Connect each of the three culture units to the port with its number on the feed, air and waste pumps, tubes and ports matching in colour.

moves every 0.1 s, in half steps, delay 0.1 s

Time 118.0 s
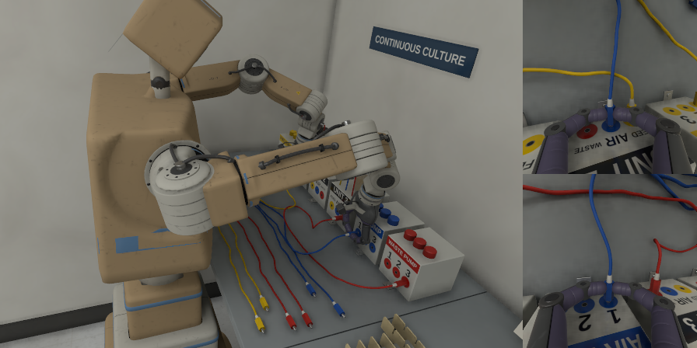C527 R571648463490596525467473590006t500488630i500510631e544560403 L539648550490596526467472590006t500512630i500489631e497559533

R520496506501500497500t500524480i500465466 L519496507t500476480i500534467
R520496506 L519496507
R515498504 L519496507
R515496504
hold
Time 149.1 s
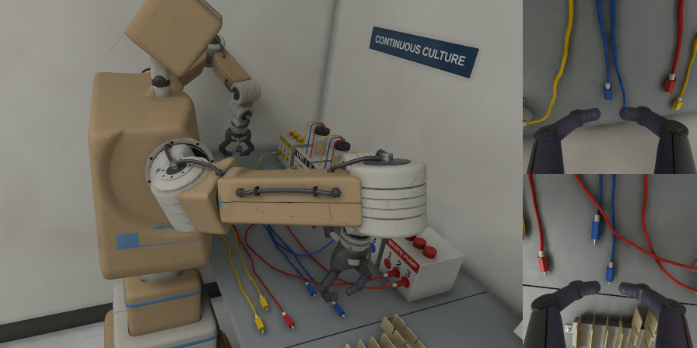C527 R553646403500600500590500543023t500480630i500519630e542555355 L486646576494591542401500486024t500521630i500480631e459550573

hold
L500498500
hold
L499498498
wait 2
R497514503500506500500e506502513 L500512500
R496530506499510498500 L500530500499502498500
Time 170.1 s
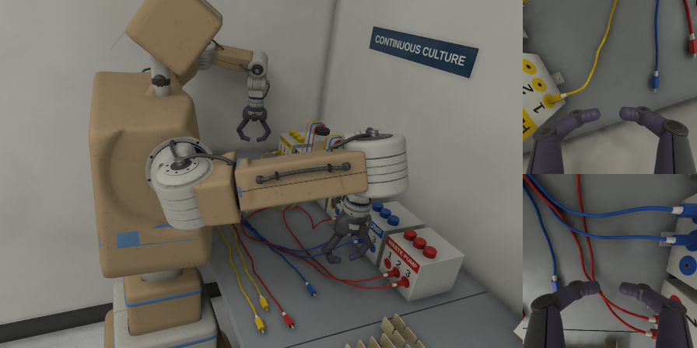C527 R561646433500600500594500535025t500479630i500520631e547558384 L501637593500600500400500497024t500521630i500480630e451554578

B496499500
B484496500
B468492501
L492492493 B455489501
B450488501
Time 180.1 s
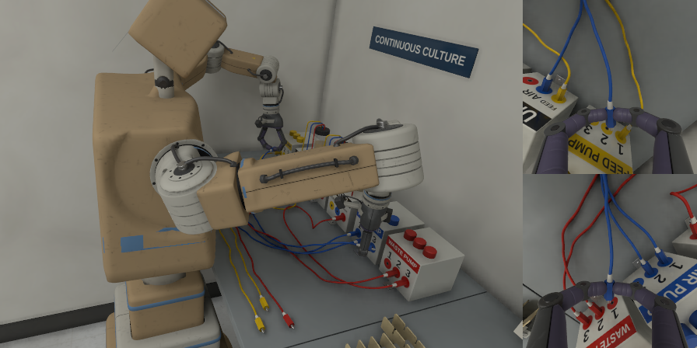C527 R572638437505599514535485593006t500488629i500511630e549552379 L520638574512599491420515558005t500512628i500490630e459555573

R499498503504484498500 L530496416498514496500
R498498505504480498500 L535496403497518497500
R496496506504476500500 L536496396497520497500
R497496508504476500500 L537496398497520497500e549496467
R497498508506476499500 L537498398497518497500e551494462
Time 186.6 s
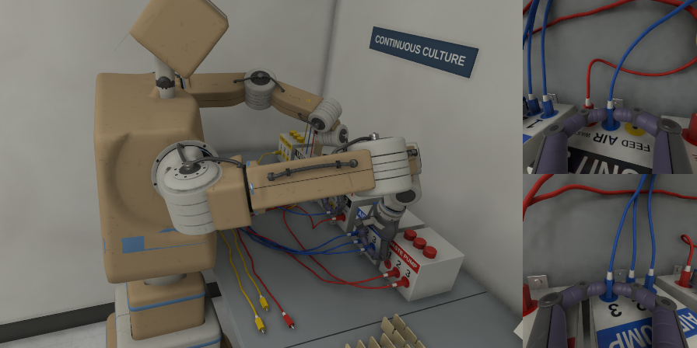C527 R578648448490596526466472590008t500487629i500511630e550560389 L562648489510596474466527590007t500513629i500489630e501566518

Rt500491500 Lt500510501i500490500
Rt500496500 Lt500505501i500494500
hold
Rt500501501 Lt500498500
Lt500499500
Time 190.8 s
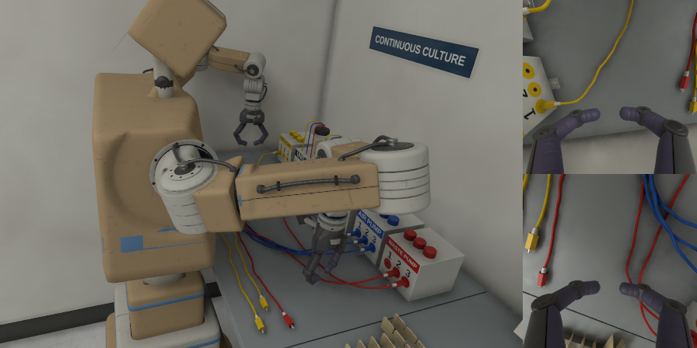C527 R544646418500600500571500571025t500479630i500520630e549555369 L498638584500600500403499476025t500521630i500480630e447555577

hold
hold
hold
B496498500
B485492499
R498498495 B470484499
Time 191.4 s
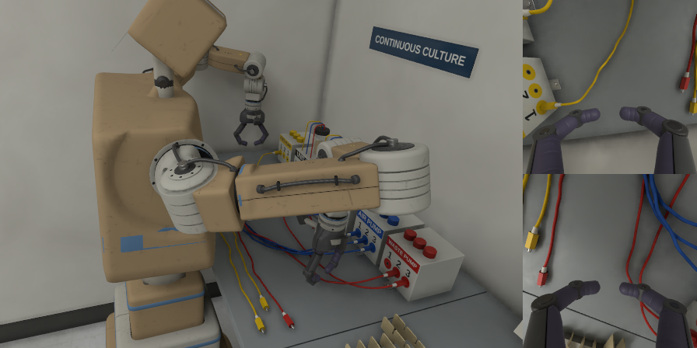C527 R544646418500600500571500571025t500479630i500520630e549555369 L499638583500600500403500476025t500521630i500480630e447555576

B458478499
B451474499
L498496496 B452474498
B460479498
L504502505500500500500 B471485499
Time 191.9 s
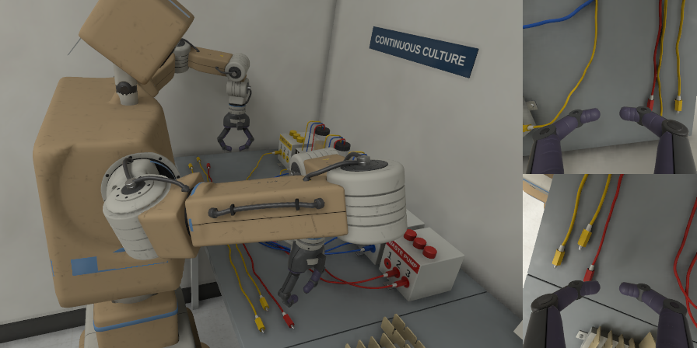C527 R529646399501600501571499570025t500479630i500520630e534555351 L484637565500600500403500476025t500521630i500480630e433554560

B487493500
L502502504
hold
hold
hold
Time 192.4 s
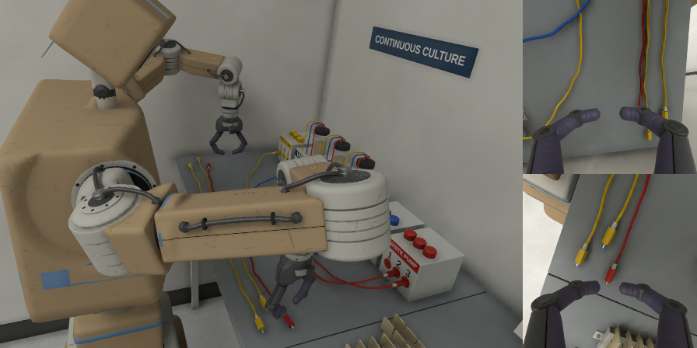C527 R524646394500600500571500570025t500479630i500520630e528555345 L480638560500600500403500477025t500521630i500480630e428555553

hold
hold
hold
hold
hold
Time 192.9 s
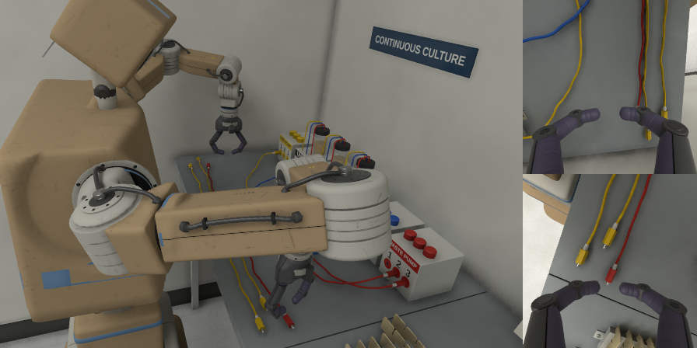C527 R524646394500600500571500570025t500479630i500520630e528555345 L479638560500600500403500477025t500521630i500480630e428555553

R499498498 L481504506500498500500
Re498492505 L462514517500494500500
R501498497 L437526531500490500500
Re497486503 L424532536500490500500
R501498497 L427530533500490500500
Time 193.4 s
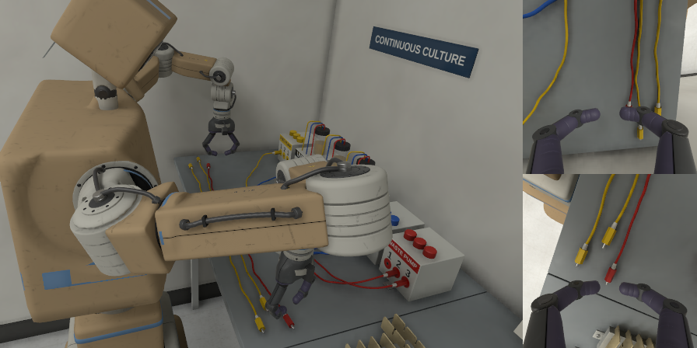C527 R524646394500600500571500570025t500479630i500520630e528554345 L470642564500600500404500472025t500521630i500480630e422557555

R501498497 L445520525500492500500
L468510512
hold
hold
hold
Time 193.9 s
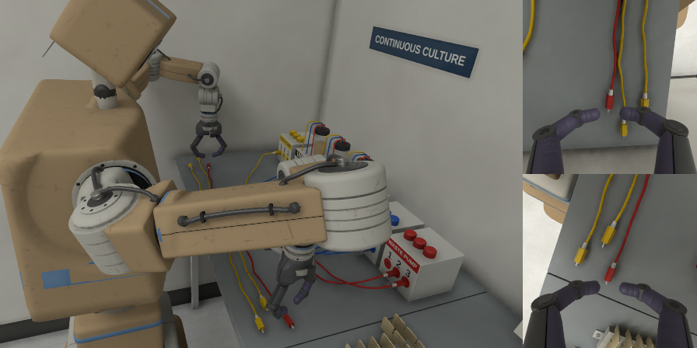C527 R525646393500600500571500570025t500479630i500520630e527553345 L461646569500600500405500468025t500521630i500480630e411562557

R498504501500506500500 L498506496
R498510501500512500500 L497516497502500499500
R499518503500520500500 L496528495
R497524503500522500500 L496534495
R497530503500520500500 L496532495
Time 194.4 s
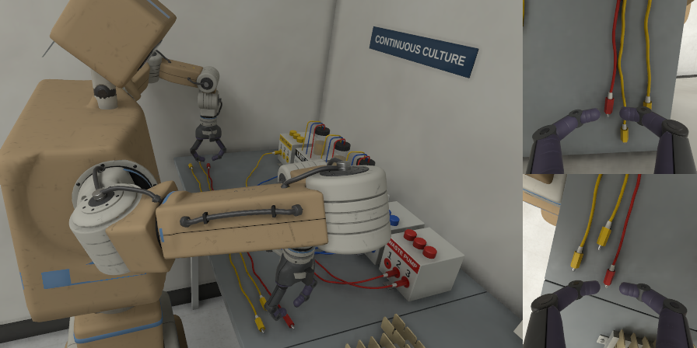C527 R525649394500600500578500563025t500479630i500520630e528555346 L460651569500600500405500468025t500521630i500480630e411563558

R496534502500514500500 L497526497
R497532499 L499520498
R498528496 L499516498
R499516498 L498510496
R499506498 L499504498
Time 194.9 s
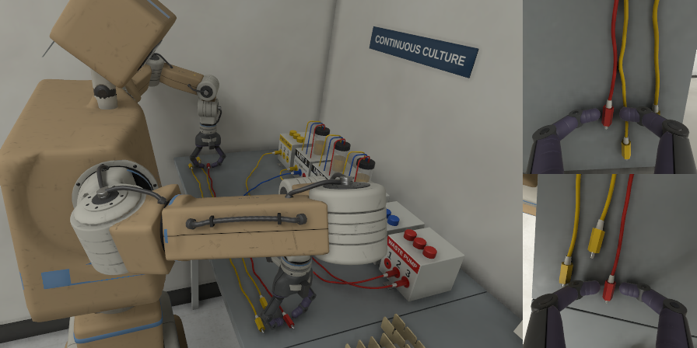C527 R524657395500600500583500556024t500479630i500520630e529561348 L460657568500600500405500468024t500520629i500480630e412566558

hold
Ri500500501
Rt500504501i500496501 Lt500502502i500505500
hold
Rt500504500i500496500 Li500505500
Rt500503500i500495500 Li500505500
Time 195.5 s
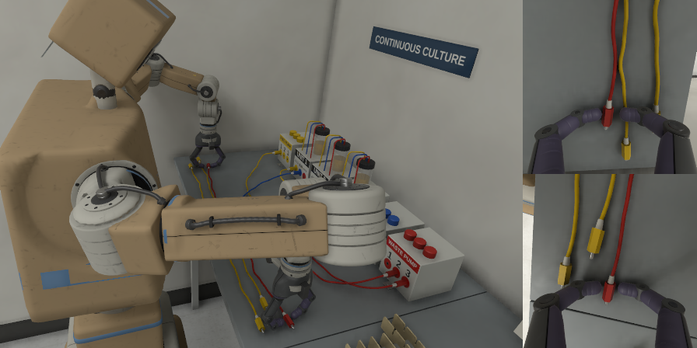C527 R524657395500600500583500556019t500482630i500517630e530561349 L460657568500600500405500468022t500521628i500483630e413566558

Li500505500
Rt500502501i500496501 Li500505500
Rt500498501i500500501 Li500505500
Rt500507495i500487492 Li500505500
Rt500516489i500475481 Li500505500
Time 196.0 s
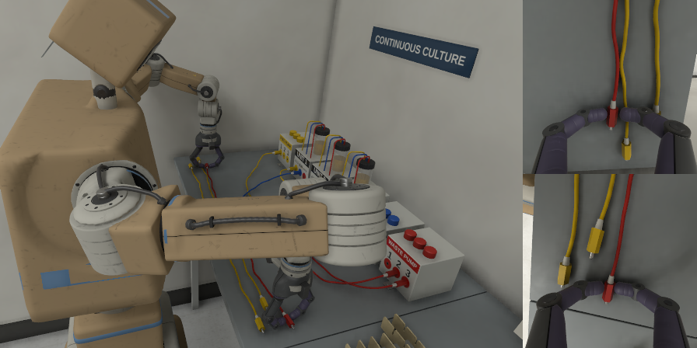C527 R524657395500600500583500556012t500485630i500513630e530561349 L460657568500600500405500468015t500521628i500489630e413566558

Rt500522483i500469472 Li500505500
Rt500521485i500471476 Li500505500
Rt500522484i500470476 Lt500495501i500505497
Rt500522485 Li500505496
Lt500494500i500505497
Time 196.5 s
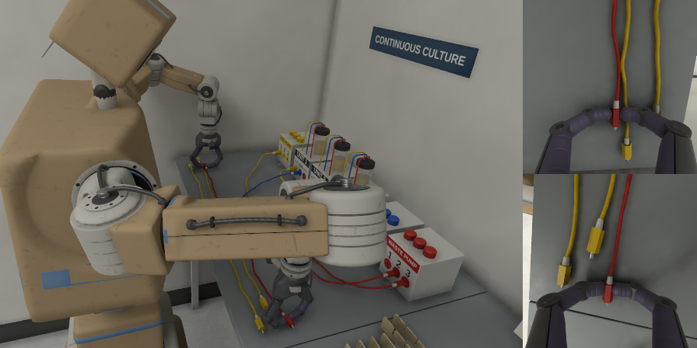C527 R524658395500600500583500556007t500487628i500510628e530561349 L460657568500600500405500468009t500521628i500495631e412566558

hold
hold
R500486500t500521484i500468474 L501486497
R499468503 L504466494500502500500
R502448504500496500500 L509444487500508500500
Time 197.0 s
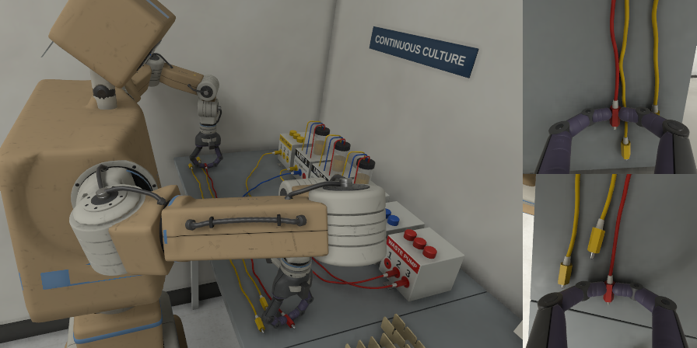C527 R524657395500600500583500556006t500488628i500511629e530561349 L460656568500600500405500468007t500519629i500495630e412566558

R508438503499492503500i500468471e489454500 L518428481501514502500t500495498i500508496e522464495
R519440503499482503500 L532428473500524504500
R530448504497472503500 L543440470499532507500t500494498i500509495
R535460504496468506500 L547458468499536507500t500493497i500510494
R537466505494466507500 L549468467499538507500t500492496i500511493e570458475
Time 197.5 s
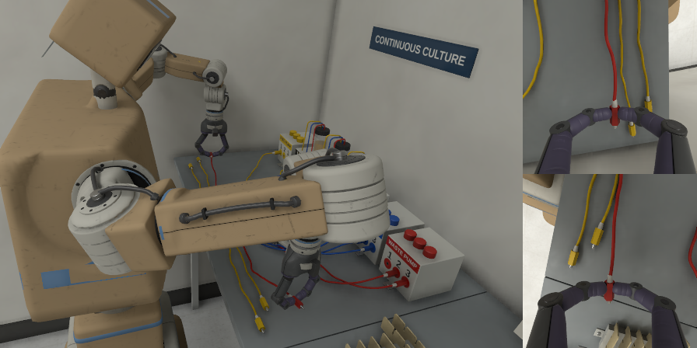C527 R528644396499600499576502566006t500488628i500511630e527551348 L466642564497600500401497483007t500518630i500495631e418558556

R534474502494468505500 L547482468499538507500t500492496i500512492
R534480502495468502500 L547488468501538506500
R534488502495468502500 L547496468501536506500t500491496i500514491
R537494503495468502500 L547498468501536506500
R536498501495468502500 L548500465502536505500t500490495i500515490
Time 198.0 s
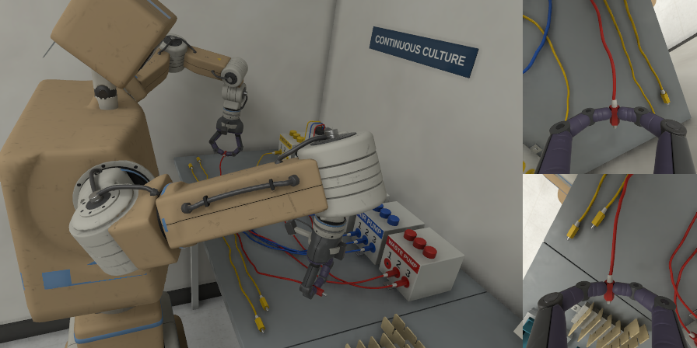C527 R538638398495600493553509584006t500488628i500511630e526547355 L479638556491600502402491517006t500518630i500495631e435551550

R534500502495466502500 L546498466502536505500t500489494i500516489
R534500502494466501500 L546496466502536505500
R534500502494468501500 L545498469502536505500i500518488
R535498504494468501500 L546498466504538505500t500488493i500519487
R533498505494468501500 L546498466504536505500
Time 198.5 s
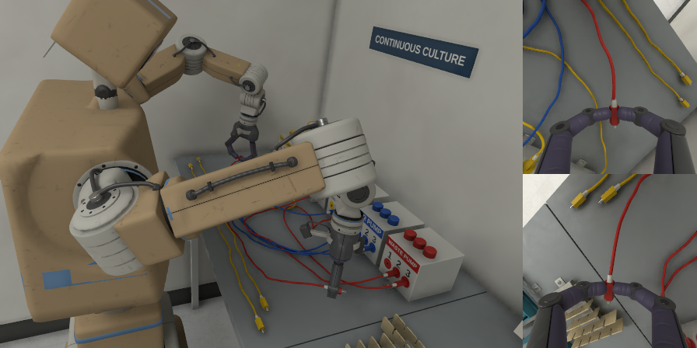C527 R547638399496599486526515595006t500488628i500511630e525547365 L492638549487599507413485547006t500517630i500495632e450550541

R532498503493468499500 L546498466504536505500t500487492i500520485
R529500502493470499500i500468469 L541498470504534505500
R522500501496476500500 L533498476503528503500t500486492i500521484
R515498500497484499500 L522498481503520501500
R506498499 L510498489t500485491i500522482
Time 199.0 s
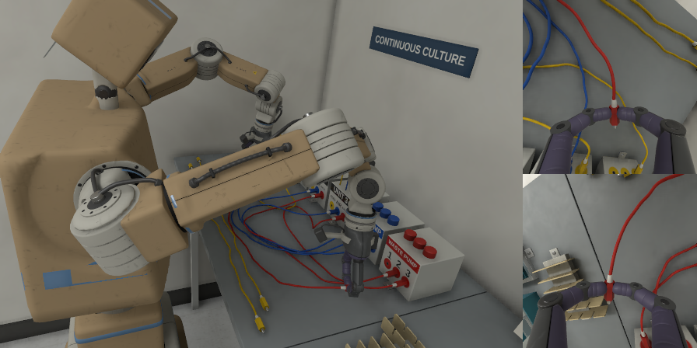C527 R555638400499598480501520598006t500488628i500511630e523548375 L503638542486598514431480570006t500517630i500495632e462550530

L502496495
R497498499 L497496499500500500500i500523481
Lt500484490i500524480
R497498497500498500500
Lt500483489i500525478
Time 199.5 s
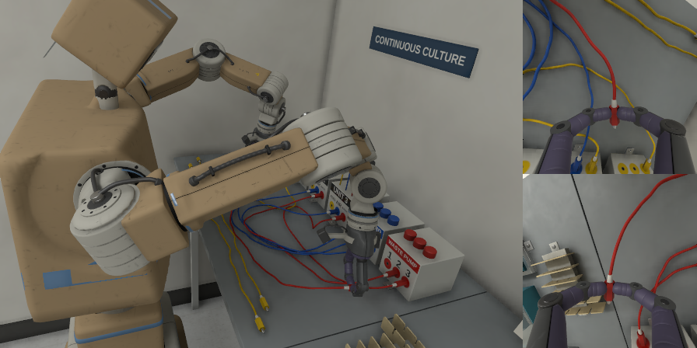C527 R557638400501598479498521598006t500488628i500511630e523548376 L505638541486598516435479573006t500517630i500495632e464550528

R497496497500500500500
Lt500482488i500526477
hold
L495498498i500527476
R497498497 Lt500481488i500528475
Le506500493
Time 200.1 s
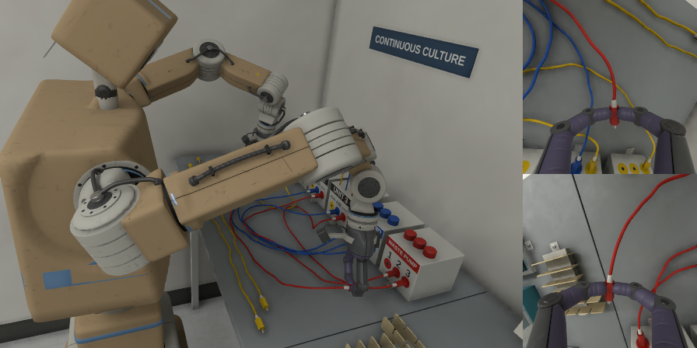C527 R557638400501598479497521598006t500488628i500511630e523548376 L505638541486598516435479573005t500517630i500495632e464550528

R497498497 Lt500480486i500529473
hold
Li500530472
Rt500520485
Lt500479485i500531470
B502501500
Lt500478484i500532469 B509506500
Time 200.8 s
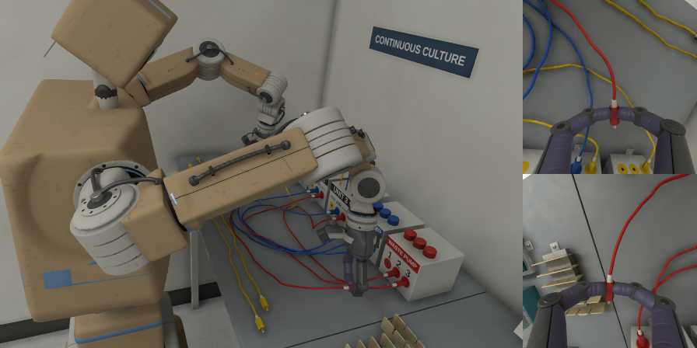C527 R557638400501598479497521598006t500488628i500511630e523548376 L505638541486598516435479573005t500517631i500495632e463550528

R497498499 B518512500
Lt500477483i500532467 B527517500
L500502504 B532521500
Lt500476482i500533465 B535523500
B537524500
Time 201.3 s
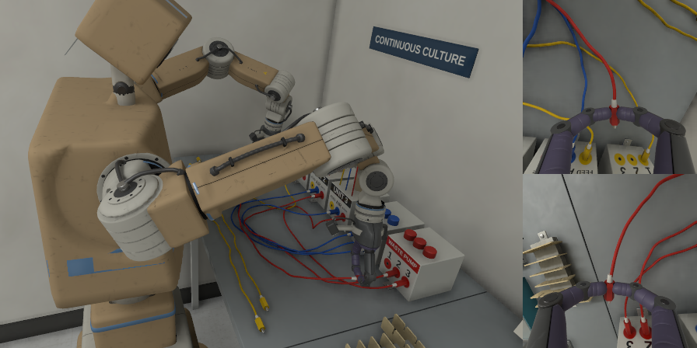C527 R564639409500598479497521598006t500488628i500510630e530549385 L512639550486598516435479573005t500517631i500495632e471550537

Lt500476481i500534464 B533522500
Li500534463 B529519500
B520513501
B511507501
hold
